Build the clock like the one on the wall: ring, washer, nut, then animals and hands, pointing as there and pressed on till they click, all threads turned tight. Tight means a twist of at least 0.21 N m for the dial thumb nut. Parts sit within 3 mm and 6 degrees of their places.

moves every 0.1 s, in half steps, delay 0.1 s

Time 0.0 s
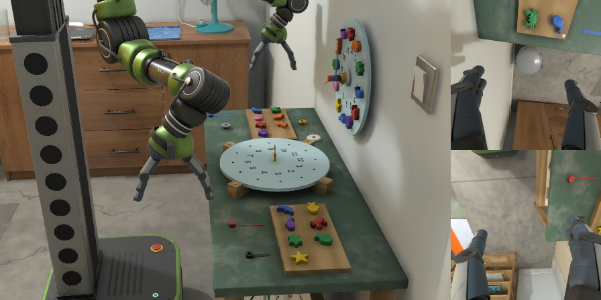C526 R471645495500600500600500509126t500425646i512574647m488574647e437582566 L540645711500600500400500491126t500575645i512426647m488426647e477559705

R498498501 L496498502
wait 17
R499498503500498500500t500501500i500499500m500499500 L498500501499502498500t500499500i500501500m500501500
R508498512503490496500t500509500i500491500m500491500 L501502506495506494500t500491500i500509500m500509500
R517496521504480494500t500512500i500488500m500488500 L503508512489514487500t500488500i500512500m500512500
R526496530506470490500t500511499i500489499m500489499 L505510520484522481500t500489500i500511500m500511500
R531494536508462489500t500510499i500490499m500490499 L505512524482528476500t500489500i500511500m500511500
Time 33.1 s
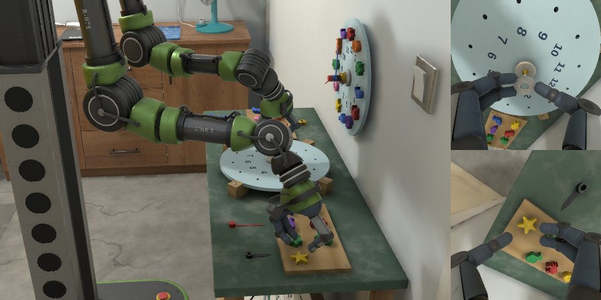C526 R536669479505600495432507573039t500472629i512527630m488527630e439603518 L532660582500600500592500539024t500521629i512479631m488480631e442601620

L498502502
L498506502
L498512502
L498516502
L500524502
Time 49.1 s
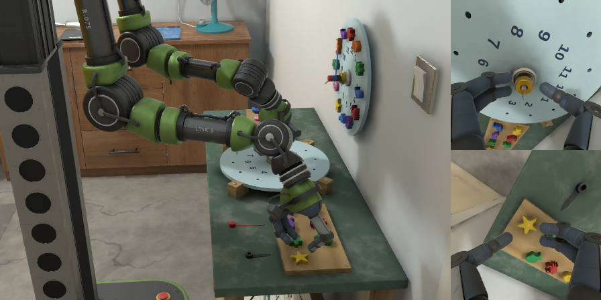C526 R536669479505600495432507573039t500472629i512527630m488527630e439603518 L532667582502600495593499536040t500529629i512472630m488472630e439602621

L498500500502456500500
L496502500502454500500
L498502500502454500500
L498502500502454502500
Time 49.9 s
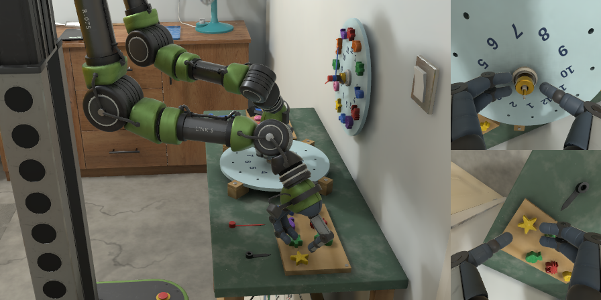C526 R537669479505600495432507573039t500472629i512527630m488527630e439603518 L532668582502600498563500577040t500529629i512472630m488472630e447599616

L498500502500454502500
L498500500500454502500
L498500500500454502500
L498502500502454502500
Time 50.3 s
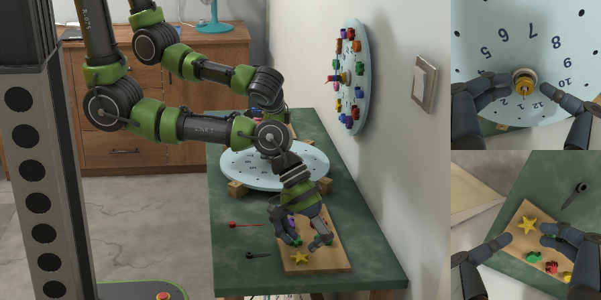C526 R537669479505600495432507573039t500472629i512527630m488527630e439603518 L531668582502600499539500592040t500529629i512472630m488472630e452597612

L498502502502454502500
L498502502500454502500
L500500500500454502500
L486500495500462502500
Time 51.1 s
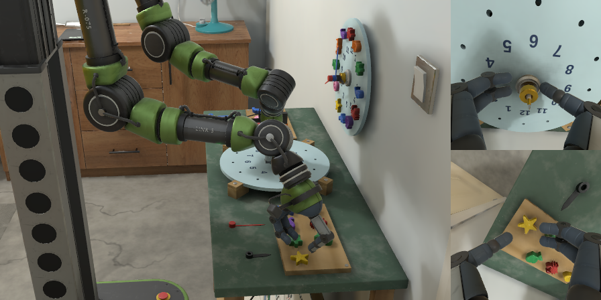C526 R537669479505600495432507573039t500472629i512527630m488527630e439603518 L527669579500600500495500600040t500529629i512472630m488472630e457595608

L510498463
L519498491
L513498517
L510498535
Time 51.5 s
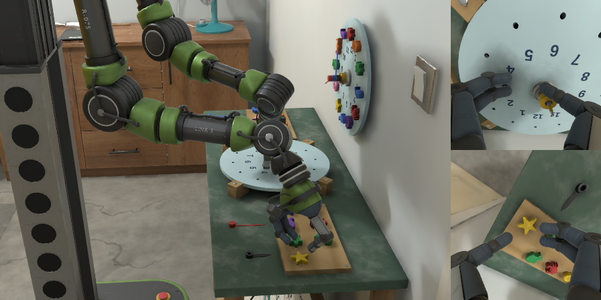C526 R536669479505600495432507573039t500472629i512527630m488527630e439603518 L527669572499600500494499600040t500529629i512472630m488472630e460592604

L518498539
L528500536t500502501
L541498523
L544498503
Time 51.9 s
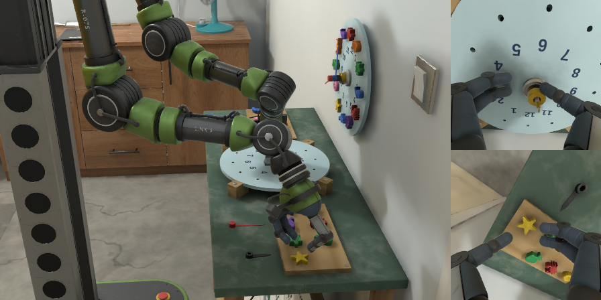C526 R536669479505600495432507573039t500472629i512527630m488527630e439603518 L528669578500600500494500600041t500530629i512472630m488472630e460593606

L541498487
L530496472
L514496463t500496499
L508496466
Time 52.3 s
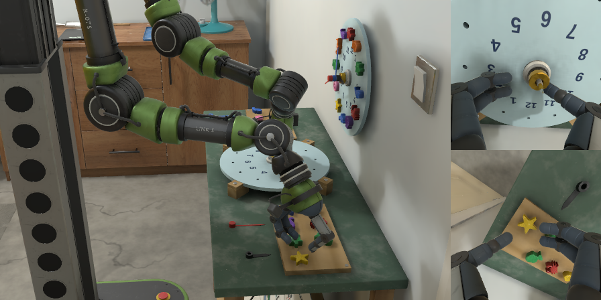C526 R537669479505600495432507573039t500472629i512527630m488527630e439603518 L536669576500600500494500600043t500533631i512472630m488472630e468588602

L513498481t500495498
L509498513t500495498
L495498550
L464498562t500500501
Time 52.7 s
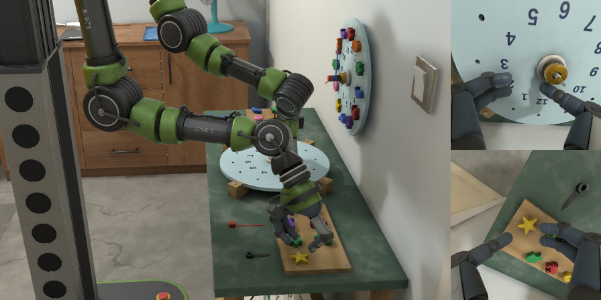C526 R536669479505600495432507573039t500472629i512527630m488527630e439603518 L538669573500600500495500600039t500528629i512472630m488472630e470586600

L429500546t500501501
L420500501
L435500454t500501500
L468498438
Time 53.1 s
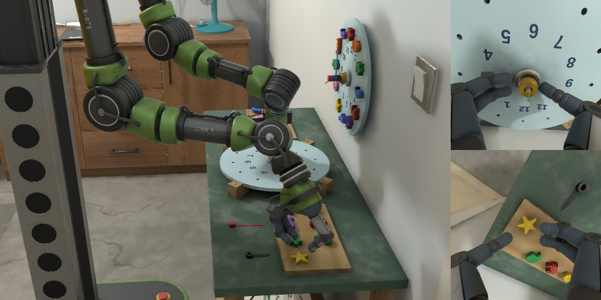C526 R536669479505600495432507573039t500472629i512527630m488527630e439603518 L529669580500600500495500600039t500528630i512472630m488472630e459594608

L501498454
L517500487500500500500
L513498517
L508498535
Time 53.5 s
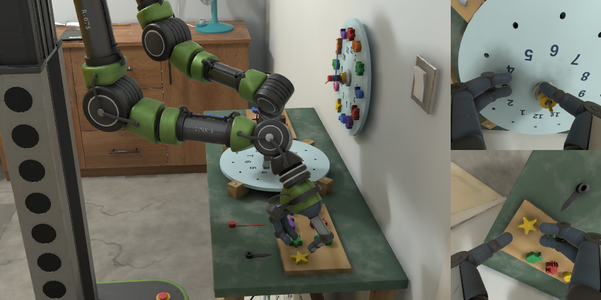C526 R537669479505600495432507573039t500472629i512527630m488527630e439603518 L527669572500600500495500600040t500529630i512472630m488472630e460592604

L513498541
L528498534t500503501
L541498521
L544498503
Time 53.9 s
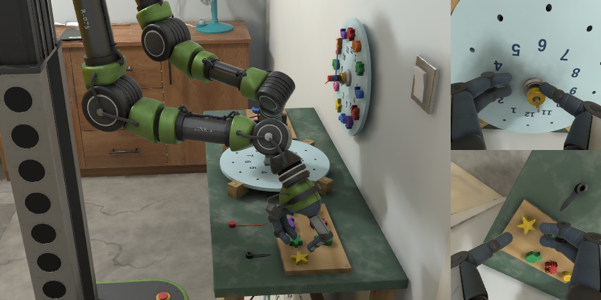C526 R536669479505600495432507573039t500472629i512527630m488527630e439603518 L529669578500600500494500600041t500530630i512472630m488472630e461592606

L541498487
L530496474
L514496463t500496499
L508498468
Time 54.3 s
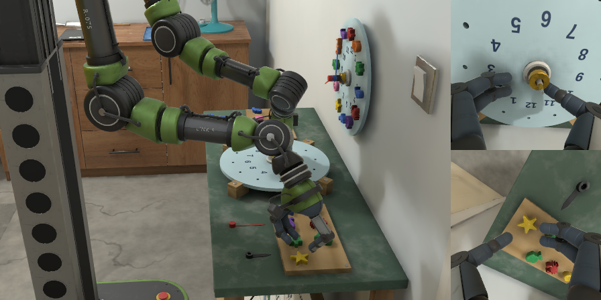C526 R537669479505600495432507573039t500472629i512527630m488527630e439603518 L536669577500600500494500600044t500533631i512472630m488472630e466589604

L513498481t500495498
L509498511t500495498
L495498548
L464498562t500500501
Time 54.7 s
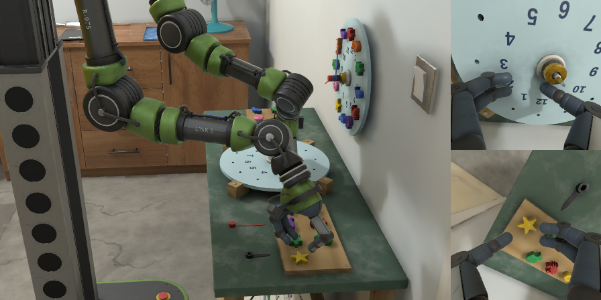C526 R536669479505600495432507573039t500472629i512527630m488527630e439603518 L538669573500600500495500600039t500529629i512472630m488472630e470586600

L431500546
L420498501
L435498454t500501500
L468498438
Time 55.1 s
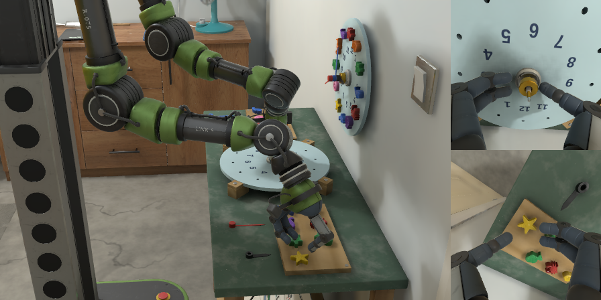C526 R536669479505600495432507573039t500472629i512527630m488527630e439603518 L529669580500600500495500600039t500529630i512472630m488472630e459594608

L501500454
L515500487
L513498517
L508498535
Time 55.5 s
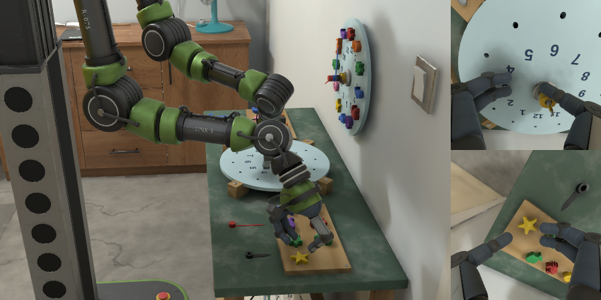C526 R537669479505600495432507573039t500472629i512527630m488527630e439603518 L527669572500600500495500600040t500529630i512472630m488472630e460592604

L513498541
L528498536
L543498523t500503501
L546498503
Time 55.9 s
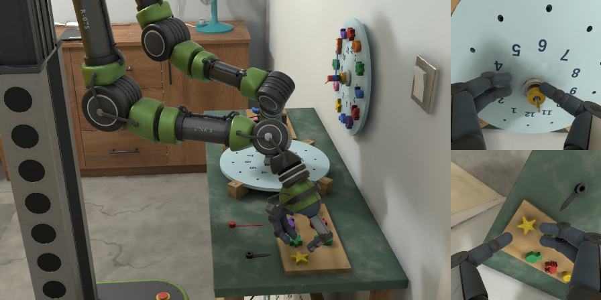C526 R536669479505600495432507573039t500472629i512527630m488527630e439603518 L528669578500600500494500600040t500529630i512472630m488472630e460593606

L541498487
L528496474t500498499
L512496463t500496499
L508498466
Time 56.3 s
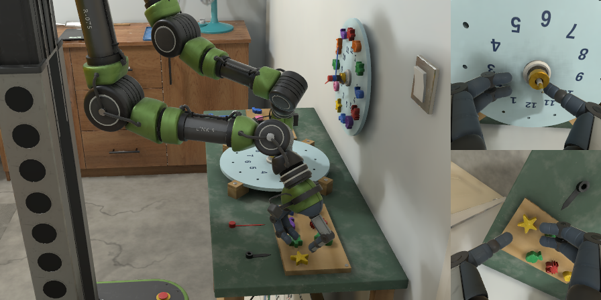C526 R537669479505600495432507573039t500472629i512527630m488527630e439603518 L536669576500600500494500600044t500533631i512472630m488472630e467588603

L515498481t500494498
L516498495
hold
L506498502t500501500
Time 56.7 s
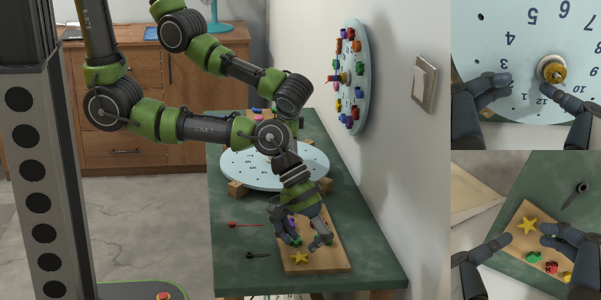C526 R536669479505600495432507573039t500472629i512527630m488527630e439603518 L538669573500600500495500600039t500528629i512472630m488472630e471585600

hold
hold
hold
L484498533
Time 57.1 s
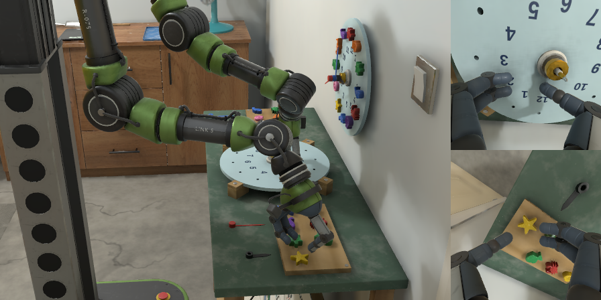C526 R536669479505600495432507573039t500472629i512527630m488527630e439603518 L539669573500600500495500600040t500529629i512472630m488472630e472585599

L468498560
L438498560
L420498527
L423498477
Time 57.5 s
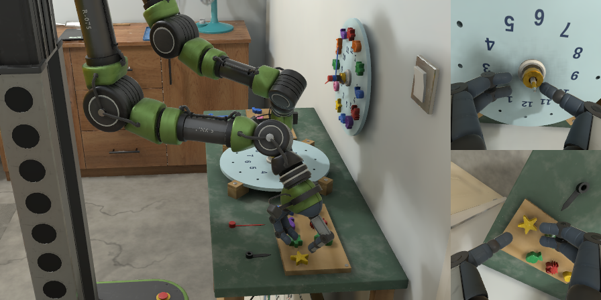C526 R537669479505600495432507573039t500472629i512527630m488527630e439603518 L533669580500600500495500600040t500529629i512472630m488472630e464591606

L448498440
L486498443
L512500467
L516500503
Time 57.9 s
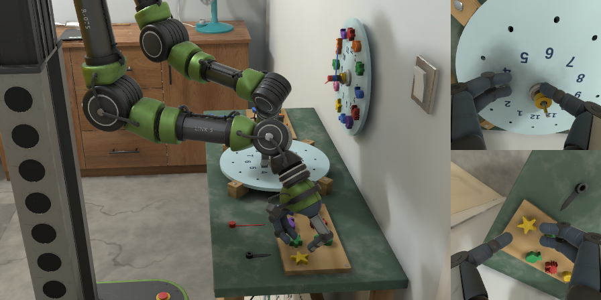C526 R536669479505600495432507573039t500472629i512527630m488527630e439603518 L525669573500600500495500600040t500529629i512472630m488472630e458594605

L510498529
L509498541
L519498541t500503501
L534498528t500503502
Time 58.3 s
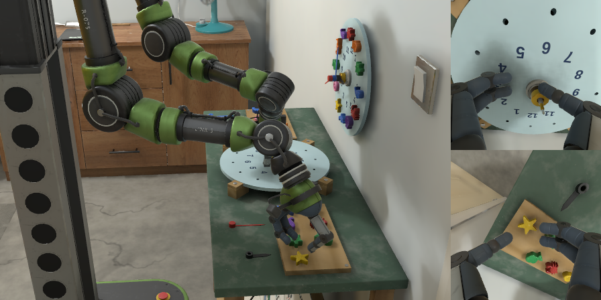C526 R536669479505600495432507573039t500472629i512527630m488527630e439603518 L527669576500600500494500600038t500527628i512472630m488472630e459593606

L543498513t500502501
L542498495
L535498480t500499500
L520496467
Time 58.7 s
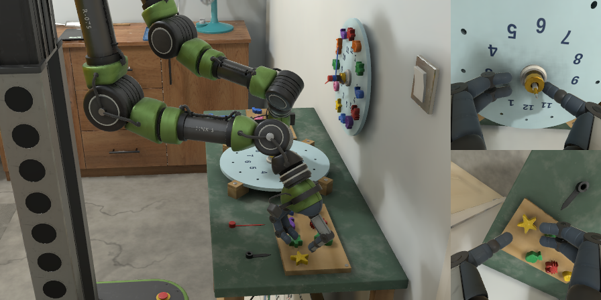C526 R537669479505600495432507573039t500472629i512527630m488527630e439603518 L534669578500600500494500600043t500533630i512472630m488472630e463591605

L508496462t500496499
L510498473t500495499
L514498493
L502498528t500494498
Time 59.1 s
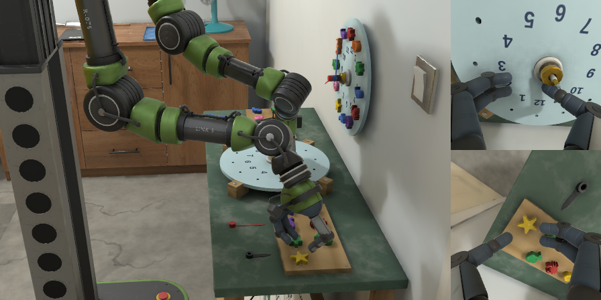C526 R537669479505600495432507573039t500472629i512527630m488527630e439603518 L537669573500600500495500600042t500531630i512472630m488472630e469587601

L480498559t500498499
L444500557t500501500
L422498527
L425498477
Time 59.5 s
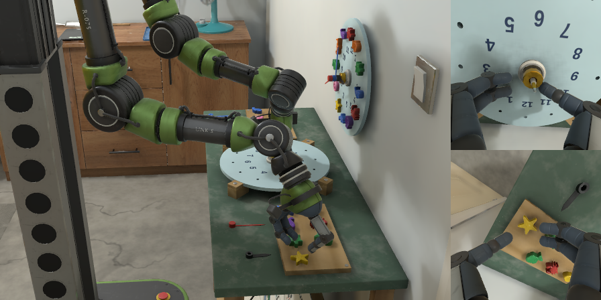C526 R536669479505600495432507573039t500472629i512527630m488527630e439603518 L533669580500600500495500600039t500528629i512472630m488472630e464591606

L450498441
L486500443
L512500467
L516500503
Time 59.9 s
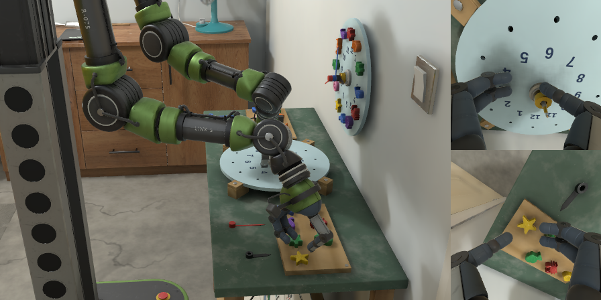C526 R536669479505600495432507573039t500472629i512527630m488527630e439603518 L526669572500600500495500600040t500529630i512472630m488472630e459593604

L510498527
L509498541
L519498541
L534498528t500503501
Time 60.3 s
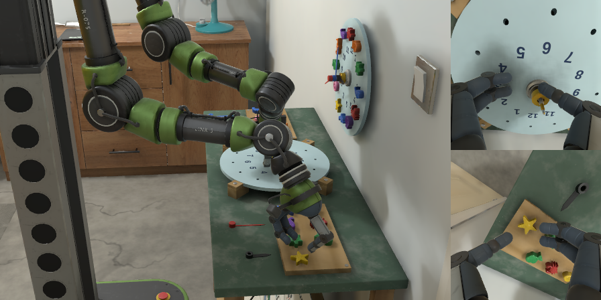C526 R536669479505600495432507573039t500472629i512527630m488527630e439603518 L527669576500600500494500600038t500527629i512472630m488472630e459593606

L543498513t500502500
L542498495
L535498480
L520496467t500497499
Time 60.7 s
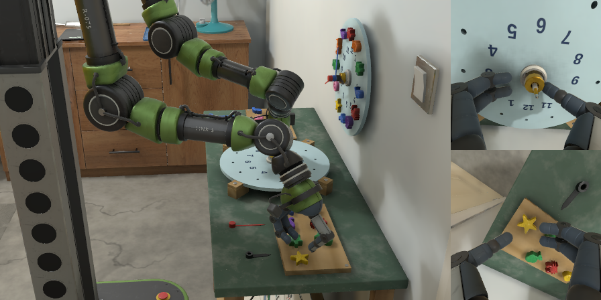C526 R537669479505600495432507573039t500472629i512527630m488527630e439603518 L535669578500600500494500600043t500533630i512472630m488472630e465590604

L510496463
L512496473t500495499
L514498493t500494498
L502498528t500494499
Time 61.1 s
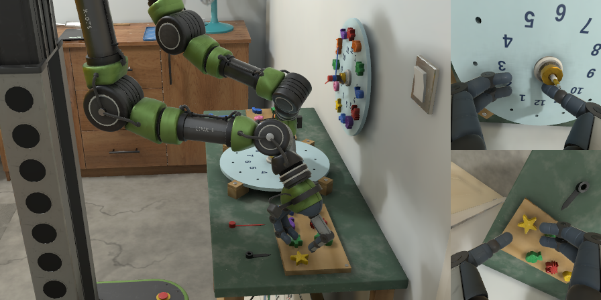C526 R537669479505600495432507573039t500472629i512527630m488527630e439603518 L537669573500600500495500600042t500531630i512472630m488472630e469587601

L480498559t500498500
L444498557t500501500
L422498527
L425498477
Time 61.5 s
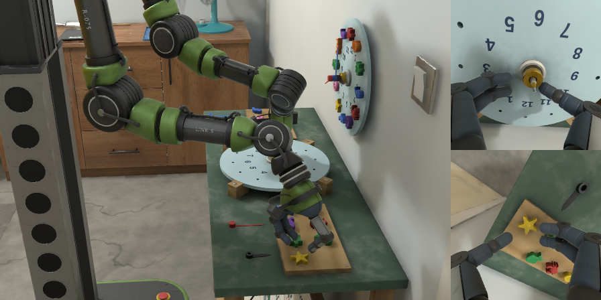C526 R537669479505600495432507573039t500472629i512527630m488527630e439603518 L533669580500600500495500600039t500528629i512472630m488472630e464591606

L450500441
L486500443
L512500467
L516498503
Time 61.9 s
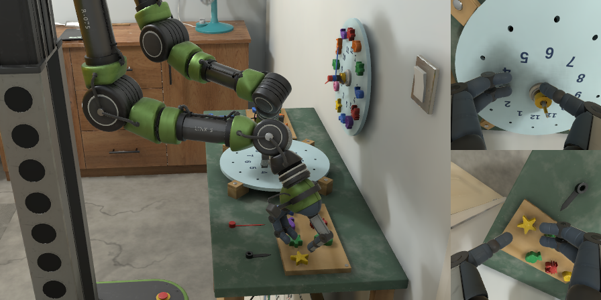C526 R536669479505600495432507573039t500472629i512527630m488527630e439603518 L526669572500600500495500600040t500529629i512472630m488472630e459593604

L508498529
L509498541t500500501
L519498541t500503501
L534498528t500503502
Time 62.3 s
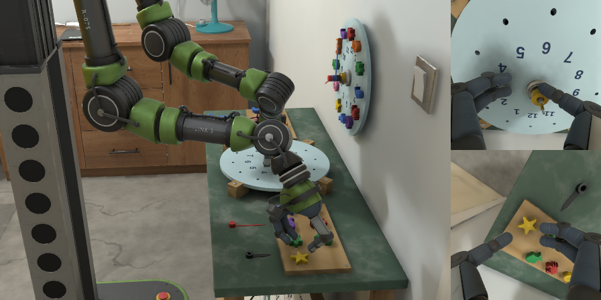C526 R536669479505600495432507573039t500472629i512527630m488527630e439603518 L527669576500600500494500600038t500527629i512472630m488472630e459593606

L543498513t500502501
L542498495
L535498480
L520496467t500497499
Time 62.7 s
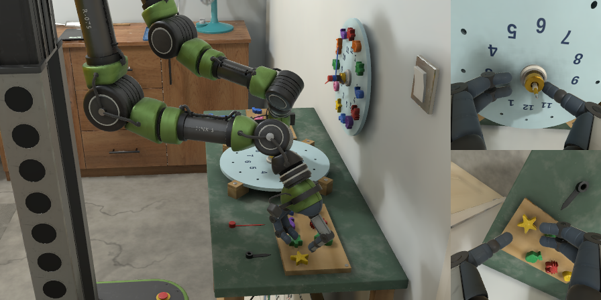C526 R537669479505600495432507573039t500472629i512527630m488527630e439603518 L534669578500600500494500600043t500532631i512472630m488472630e463591605

L510496463
L512496473t500495498
L515498487t500494498
L514498497t500494498
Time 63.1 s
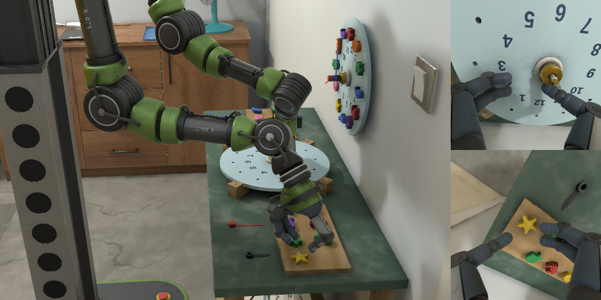C526 R537669479505600495432507573039t500472629i512527630m488527630e439603518 L537669573500600500495500600042t500531630i512472630m488472630e469587601

Lt500498499
Lt500501500
L500498504t500502501
hold
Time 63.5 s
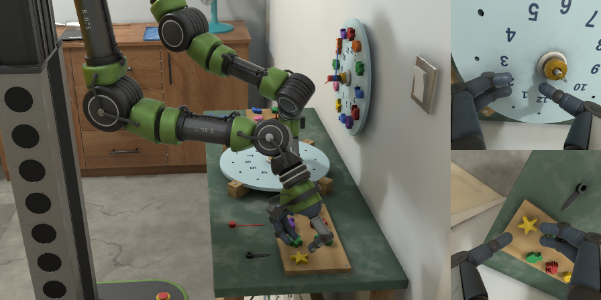C526 R536669479505600495432507573039t500472629i512527630m488527630e439603518 L539669573500600500495500600039t500528629i512472630m488472630e471585600

L495498508
L488498531
L476498557
L452498557
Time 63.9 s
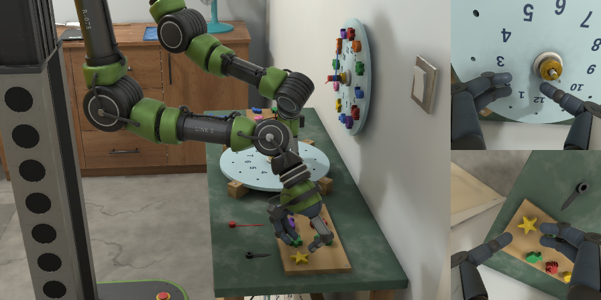C526 R537669479505600495432507573039t500472629i512527630m488527630e439603518 L538669575500600500495500600040t500529630i512472630m488472630e470586601

L432498536
L426500493
L438500460
L471500454
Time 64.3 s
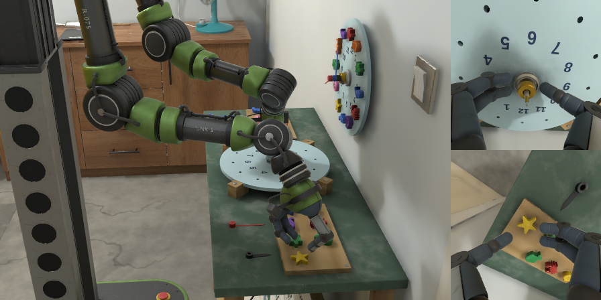C526 R536669479505600495432507573039t500472629i512527630m488527630e439603518 L527669579500600500495500600040t500529630i512472630m488472630e457594608

L500498470
L518498497
L519498519
L524498530
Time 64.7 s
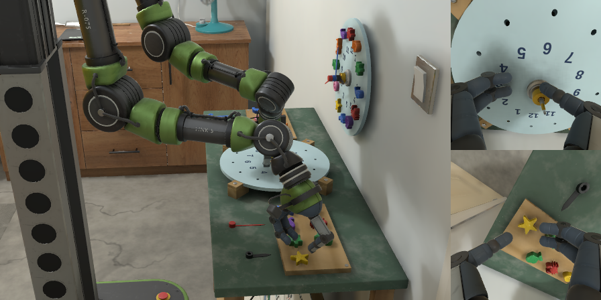C526 R537669479505600495432507573039t500472629i512527630m488527630e439603518 L527669575500600501494499600040t500529629i512472630m488472630e459593606

L534498526
L541498511
L540498495
L533498480t500498499
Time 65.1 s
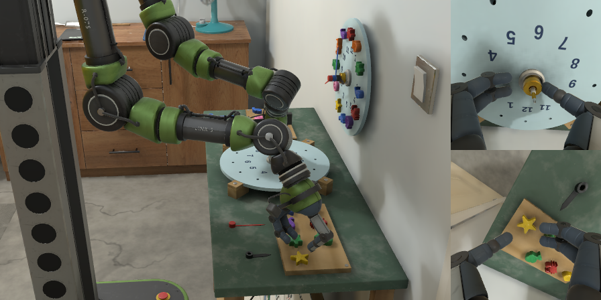C526 R536669479505600495432507573039t500472629i512527630m488527630e439603518 L532669579500600500494500600042t500531630i512472630m488472630e462592606

L526496474t500497499
L523496481t500496499
L520496501t500495498
L500498528
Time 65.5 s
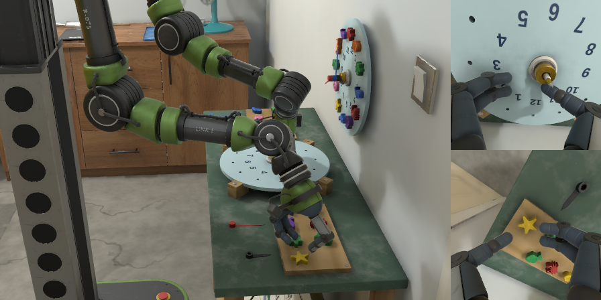C526 R537669479505600495432507573039t500472629i512527630m488527630e439603518 L538669576500600500495500600040t500529629i512472630m488472630e469587602

L475498546t500499500
L445500539t500501501
L429500517
L433498482
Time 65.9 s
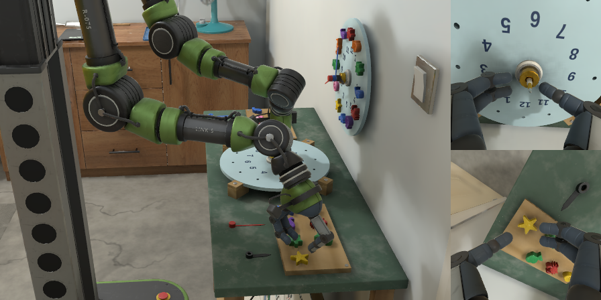C526 R537669479505600495432507573039t500472629i512527630m488527630e439603518 L533669581500600500495500600039t500528629i512472630m488472630e463592607

L449498459
L479498457
L506500470
L518500499
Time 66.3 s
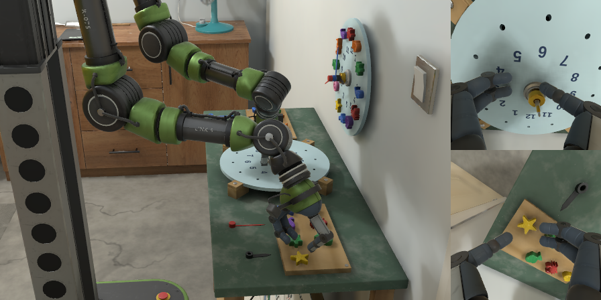C526 R536669479505600495432507573039t500472629i512527630m488527630e439603518 L526669575500600500495500600040t500529630i512472630m488472630e458594606

L519500521
L522498529
L534498526
L541498511t500501500
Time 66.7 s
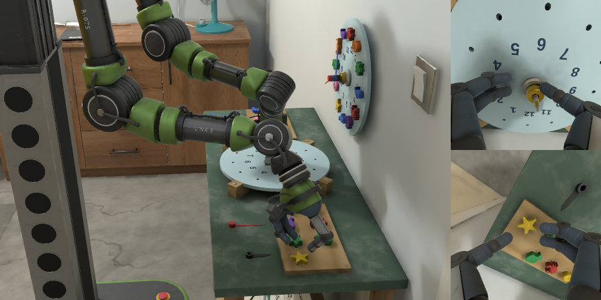C526 R536669479505600495432507573039t500472629i512527630m488527630e439603518 L528669578500600500494500600040t500529630i512472630m488472630e459593607

L542498497
L533498480
L526496474t500497499
L523496481t500496499
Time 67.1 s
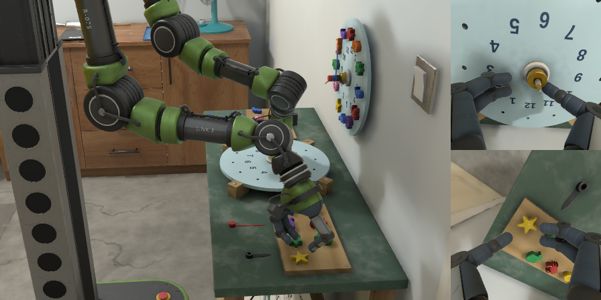C526 R537669479505600495432507573039t500472629i512527630m488527630e439603518 L536669577500600500494500600043t500532630i512472630m488472630e466589603

L520496499
L504498524t500496499
L487498541500498500500t500499500
L473498540500488500500
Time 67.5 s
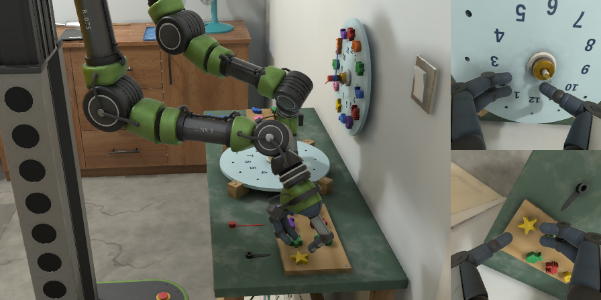C526 R536669479505600495432507573039t500472629i512527630m488527630e439603518 L538669577500600500495500600039t500528629i512472630m488472630e469587603

L468498526500476500500t500501500
L469498514500468500500
L472498506500468500500
L480498505500478500500
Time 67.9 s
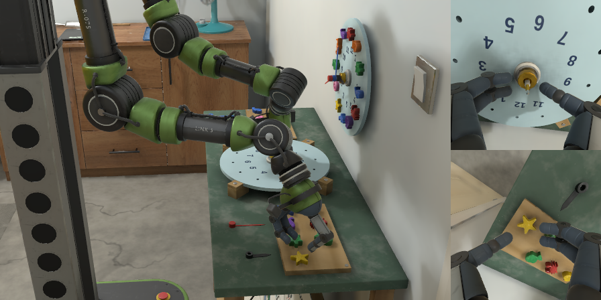C526 R536669479505600495432507573039t500472629i512527630m488527630e439603518 L533669582500600500481500598040t500529629i512472630m488472630e464591607

L488498503500488500500
hold
hold
hold
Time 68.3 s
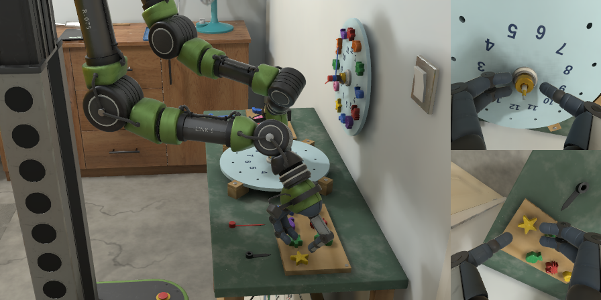C526 R537669479505600495432507573039t500472629i512527630m488527630e439603518 L531669582500600500474500596040t500529629i512472630m488472630e463592607

L498498500t500495500i500505500m500505500
L498498498
Lt500495500i500505500m500505500
Lt500495500i500505500m500505500
Lt500495500i500505500m500505500
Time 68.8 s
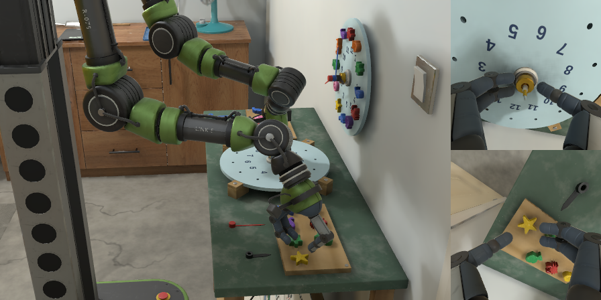C526 R537669479505600495432507573039t500472629i512527630m488527630e439603518 L531669582500600500474500596030t500524629i512477630m488477630e464592607

Lt500495500i500505500m500505500
Lt500501500i500505500m500505500
Li500505500m500505500
Lt500495498i500503499m500502499
